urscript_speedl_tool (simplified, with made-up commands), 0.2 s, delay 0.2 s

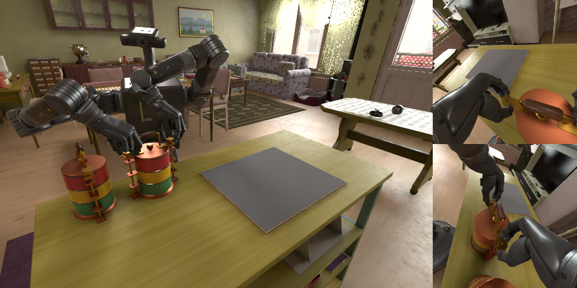R -280 325 620, -2 98 21, 99 0 10, 25, tips 15 26 124, 24 66 125, 6 67 125, -10 40 66, -22 39 59. L -163 325 726, -2 98 -20, -100 0 9, 25, tips 15 -27 124, 24 -66 125, 7 -67 125, -10 -41 66, -21 -39 60. Base. Camera 508, 1 43 90, 100 -1 0

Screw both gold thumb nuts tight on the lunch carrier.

right: speedl(in_tool([-0.003, -0.001, 0.015, 0.00, 0.00, 0.00]), a=5)
right: rq_move(247)
right: set_thumb([0.010, 0.094, -0.056])
right: set_index([-0.004, -0.049, -0.026])
right: set_middle([-0.005, -0.045, -0.027])
right: set_ring([0.000, 0.000, -0.005])
right: set_little([0.001, 0.000, -0.007])
left: speedl(in_tool([-0.002, -0.002, 0.008, -0.02, -0.01, 0.14]), a=5)
left: rq_move(247)
left: set_thumb([0.019, -0.153, -0.077])
left: set_index([-0.009, 0.077, -0.028])
left: set_middle([-0.006, 0.070, -0.032])
left: set_ring([0.000, 0.000, -0.011])
left: set_little([0.005, 0.000, -0.011])
set_base([0.000, 0.000, 0.00])
